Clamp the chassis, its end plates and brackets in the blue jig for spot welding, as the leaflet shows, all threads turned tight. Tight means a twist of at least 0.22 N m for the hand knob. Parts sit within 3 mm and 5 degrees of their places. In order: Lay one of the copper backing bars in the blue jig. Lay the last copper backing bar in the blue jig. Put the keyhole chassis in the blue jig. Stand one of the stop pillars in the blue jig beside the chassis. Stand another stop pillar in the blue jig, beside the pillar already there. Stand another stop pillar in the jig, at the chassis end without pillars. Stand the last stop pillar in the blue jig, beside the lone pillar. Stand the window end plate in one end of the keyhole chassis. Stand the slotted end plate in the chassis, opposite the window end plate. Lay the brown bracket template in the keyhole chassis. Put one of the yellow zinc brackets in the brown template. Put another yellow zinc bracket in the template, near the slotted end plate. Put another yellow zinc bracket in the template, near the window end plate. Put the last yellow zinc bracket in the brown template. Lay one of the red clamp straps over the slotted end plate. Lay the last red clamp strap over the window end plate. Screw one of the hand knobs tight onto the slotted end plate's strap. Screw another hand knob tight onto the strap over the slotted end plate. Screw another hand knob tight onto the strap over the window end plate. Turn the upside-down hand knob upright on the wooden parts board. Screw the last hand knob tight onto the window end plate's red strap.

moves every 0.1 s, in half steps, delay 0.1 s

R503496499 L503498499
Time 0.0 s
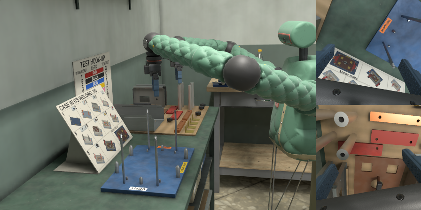C515 R525598774500600500507500400110e617563858 L494585638500600500508500400110e568549536

hold
R503498497
hold
Re491490496 Le491500505
L503498497
Re491486496 Le489496504
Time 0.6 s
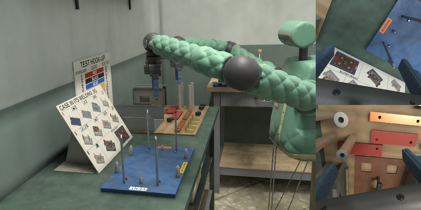C515 R525598774500600500507500400110e617562858 L494586638500600500508500400110e568548536

R503498499e490486498 Le489498504
Re489480495
Re491482496 Le489496504
Re491482496 Le489494504
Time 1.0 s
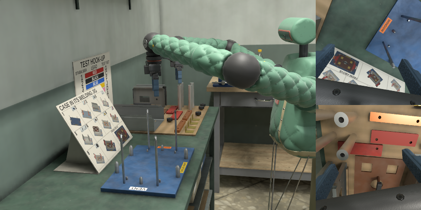C515 R525598774500600500507500400110e617560859 L494586638500600500508500400110e567546535

Re490480498 Le489492504
Re490478498 Le489490504
Re490476498 Le489490504
Re490474498 Le489490504
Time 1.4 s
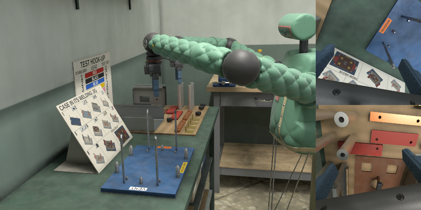C515 R525598774500600500507500400110e618557859 L494586638500600500507500400110e567543535

Re490472498 Le488488503
Re490472498 Le488486503
R503498499e490470498 Le488486503
Re490468498 Le489484504
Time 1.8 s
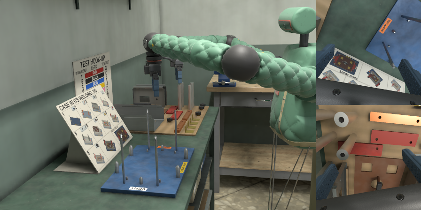C515 R525598774500600500508500400110e618552860 L494586638500600500507500400110e566540534

Re488466497 L501498498e488482503
Re488464497 Le487482505
Re486462496 L503498499e488482503
R503498497e486462496 Le488482503
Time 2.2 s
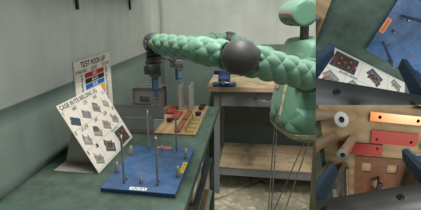C515 R525598774500600500507500400110e618546860 L494586638500600500508500400110e566535533

Re486460496 Le487482505
Re486460496 Le487482505
Re486458496 Le489480506
Re485460495 Le489480506
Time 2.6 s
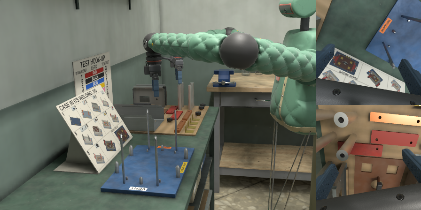C515 R525599774500600500508500400110e617539860 L494586638500600500508500400110e565530532

Re485462495 Le489484506
Re483462495 Le487484505
Re483458495 Le487482505
Re481456494 Le488482508
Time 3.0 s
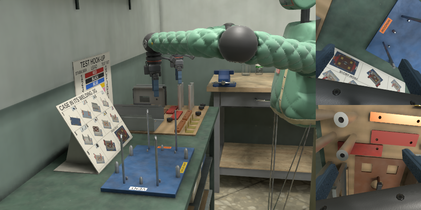C515 R525599774500600500508500400110e617532861 L494586638500600500507500400110e564525532

Re481456494 Le488482508
Re481460494 Le488484508
Re479458493 Le488482508
Re480456491 Le488482508
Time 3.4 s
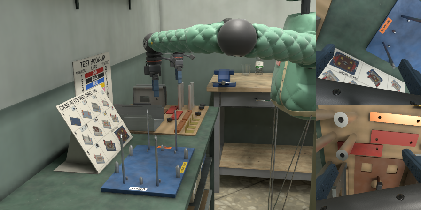C515 R525599774500600500507500400110e616525861 L494586638500600500508500400110e563520532

Re478458490 Le488484508
Re478460490 Le487484510
Re478460490 Le487484510
Re476462490 Le487486510
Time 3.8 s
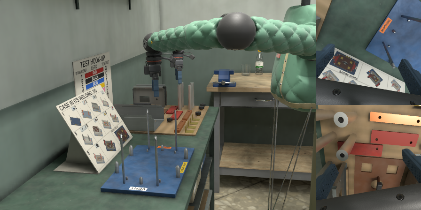C515 R525599774500600500507500400110e614517860 L494586637500600500508500400110e562515531

Re476460490 Le487486510
Re474460489 Le487486510
Re474458489 Le487484510
Re472456488 Le487482510
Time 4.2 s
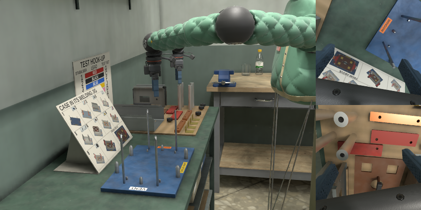C515 R525599774500600500508500400110e612510860 L494586638500600500508500400110e561511532

Re471454487 Le488482512
Re472458488 Le488484512
Re472462488 Le488488512
R503494499e472464488 Le489488510
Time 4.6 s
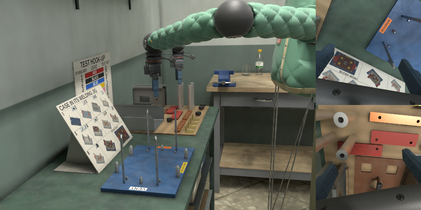C515 R525599774500600500508500400110e610502859 L494586638500600500508500400110e561506532

Re471462487 Le488488512
Re469460486 Le488484512
Re467458486 Le488484512
Re468464484 L503496497e488486512
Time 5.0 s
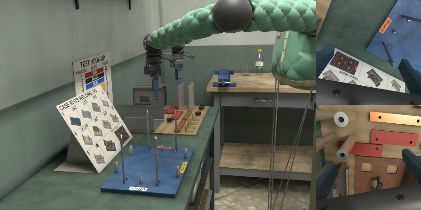C515 R525598774500600500507500400110e607495858 L494586638500600500507500400110e560501533

Re471470485 Le490490513
Re475476487 Le489494510
Re475476487 Le489494510
R503494499e473476486 Le489494510
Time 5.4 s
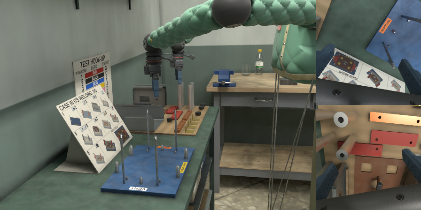C515 R525599774500600500508500400110e605489857 L494586637500600500507500400110e559498533

Re475480487 Le489498510
Re475484487 Le490498513
Re477488488 Le491502511
Re477488488 Le491500511
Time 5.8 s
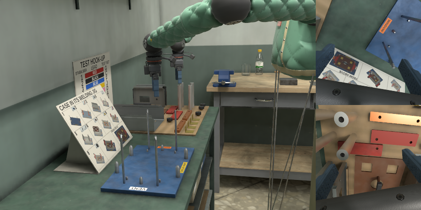C515 R525598774500600500508500400110e603485856 L494586637500600500508500400110e559496534

Re477490488 Le491500511
L503494499
L503496499
hold
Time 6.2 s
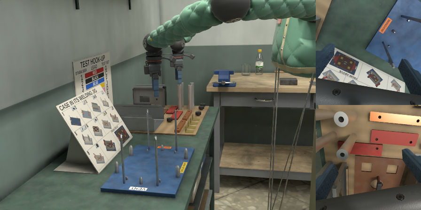C515 R525598774500600500507500400110e602483856 L494586637500600500508500400110e559494534

hold
hold
R504494500
R506496502 B501501500
R507496505 B502502501
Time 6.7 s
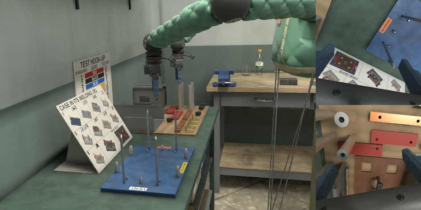C515 R525598774500600500508500400110e602484856 L494586638500600500508500400110e559494534

R508496506 B502503501
R509496508 B503504501
R510496511 B504505502
R511496516500502500500 B504506502
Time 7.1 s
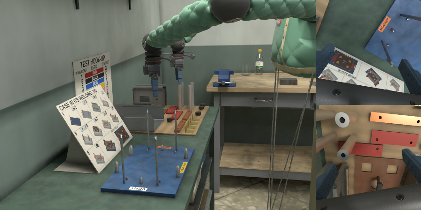C515 R525598774500600500508500400110e603485856 L493585636500600500508500400110e558494532

R514496519 B505507502
R517496521 B505508503
R516496522e507498503 B506509503
R518496523502502501500e509498504 B506509503
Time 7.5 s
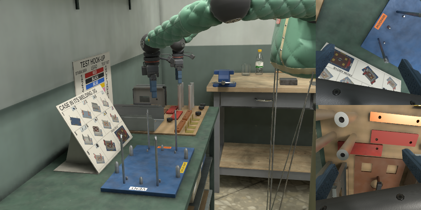C515 R525598774500600500508500400110e606487855 L492586631500600500509500400110e557494528

R519496526e515504506 B507510503
R520498528500502500500 B508510504
R520496528 B508511504
R521496531500502500500 B508512504
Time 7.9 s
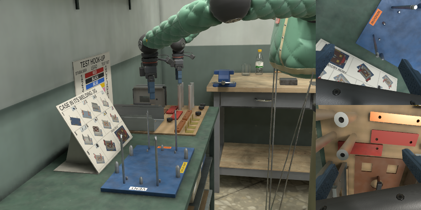C515 R525598774500600500508500400110e609489853 L489585625500600500510500400110e556494523

R523496532 B509512504
R524494535 B509513504
R524496535500502500500 B509513504
R525496537 B510514505
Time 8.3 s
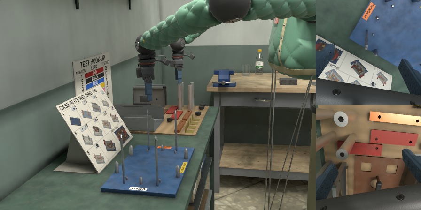C515 R525598774500600500508500400110e614494850 L487586617500600500511500401110e555494516

R527498538500502500500 B510514505
R525498537 B510514505
R527496538502502501500 B510514505
R526496540502502501500 B511515505
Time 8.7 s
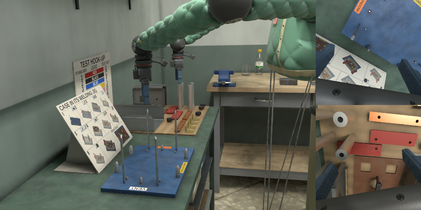C515 R525598773500600500508500400110e621500846 L484585609500600500512500401110e553494508

R526498540 B511515504
R526498540500502500500e538524503 B510515505
R525496539e538524503 B510514505
R527496538500502500500e537526501 B510514505
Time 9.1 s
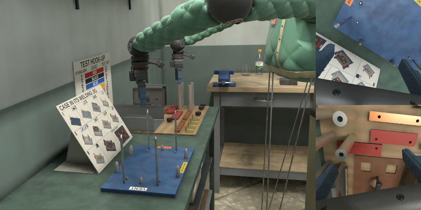C515 R525598773500600500508500400110e627506840 L481586599500600500514500401110e552494500

R527496538 B510515504
R523496536500502500500 B510514504
R525498537 B510514505
R524498535500502500500 B509513505
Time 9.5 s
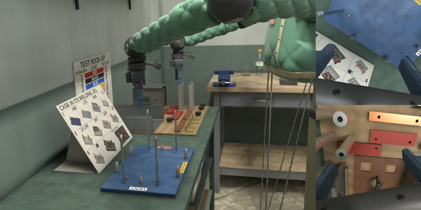C515 R525598773500600500508500400110e633513833 L478585590500600500515500401110e550494492

R522496534502504501500 B509513504
R525496533 B509512504
R521496531e522514499 B509512504
R521498531 B508511504
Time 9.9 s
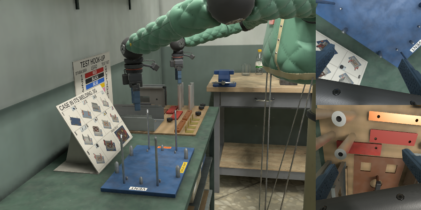C515 R525598773500600500508500400110e638518826 L476585582500600500516500401110e549494485

R520496528500502500500 B508511504
R519496526 B507510503
R518496523 B507510503
R516496522 B506509503
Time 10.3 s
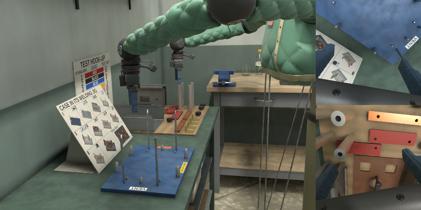C515 R525598773500600500508500400110e641521820 L474585575500600500517500401110e548494479

R515496520500502500500 B506508503
R514498517e501504498 B505507502
R513498516e501506498 B504506502
R511496516e498504499 B504505502
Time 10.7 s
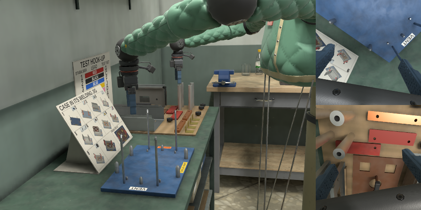C515 R524598772500600500507500400110e643523815 L473585570500600500518500402110e548494474

R509494510 B503504501
R508496508 B502504501
R507498505 B502503501
hold
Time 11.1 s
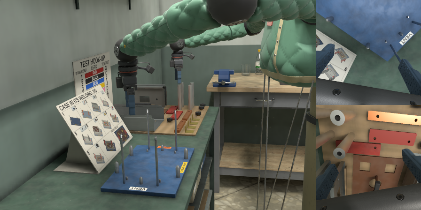C515 R524598772500600500508500400110e644524813 L472585567500600500518500402110e547494472

R504496500
hold
hold
hold
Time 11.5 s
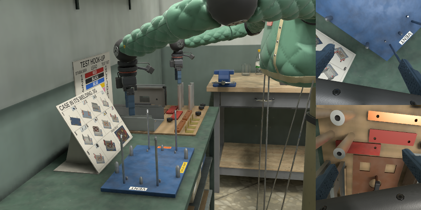C515 R524598772500600500508500400110e644524812 L472585567500600500518500402110e547494471

hold
hold
R503478499e484478506 L519500486
R503458499e483466508 L538502473
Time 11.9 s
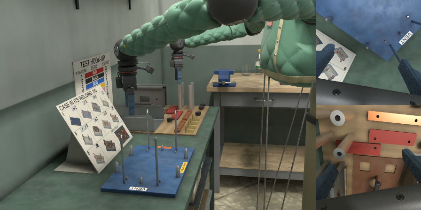C515 R524598772500600500508500400110e644524812 L472585567500600500518500402110e547494471

R503434497 L562506453
R505424493500498500494 L579508438
R508438491500488500500e484490502 L596512424e574506436
R513472486500474500483e488496502 L599514423e579504438
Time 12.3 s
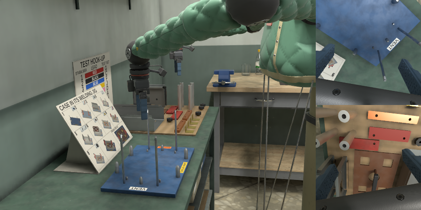C515 R524585772500600500509500400108e645520813 L485587556500600500518500402110e557495461

R516520479500458500500e486494503 L601520424e585508439
R519560471500444500486e481486505 L598526425e588512442
R524586465500434500500e473480506 L598534425e591514446
R528598460500428500486e465476506 L599540423e596516450
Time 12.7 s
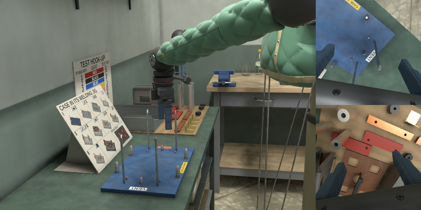C515 R528592767500600500542500409079e645519813 L505592540500600500518500402110e576496447

R529600458500426500500e457476508 L598544425e597520457
R529600458500426500486e447478507 L595548426e600522461
R529600458500426500500e434474506 L595552426e597520462
R528600460499430502495e423474506 L595552428e600518471
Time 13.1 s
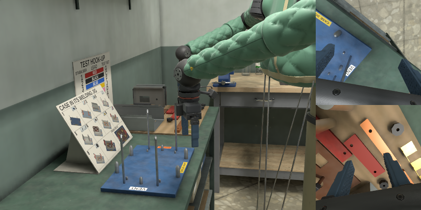C515 R533614758500600500582500443051e639514814 L525602524500600500518500402110e598500435

R522594470499446502500e416474503 L594550430e601516474
R514590482500464500500e409478500 L595550426e606514476
R506566492502484501500e414476497 L595550428e604508482
R503542497e432478497 L592550429
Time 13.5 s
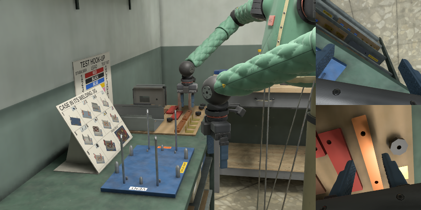C515 R536634753501600500597499475046e623509815 L544613508500600500518500402110e621503429

R503520497499500502500e455480498 L588546433
Re477490499 L577540442
L561530455
R500494500500500500500 L540518469
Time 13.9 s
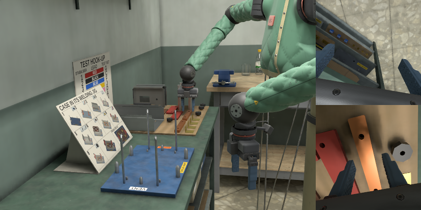C515 R537638753500600500597500475046e616506815 L560623495500600500518500402110e643504426

L519508486
hold
hold
hold
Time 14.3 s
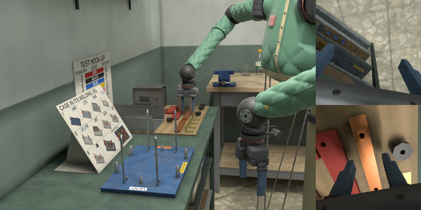C515 R536638753500600500597500476046e615506815 L564625492500600500518500402110e649504426

L503498499
hold
R505496498
R505494498 L505496498
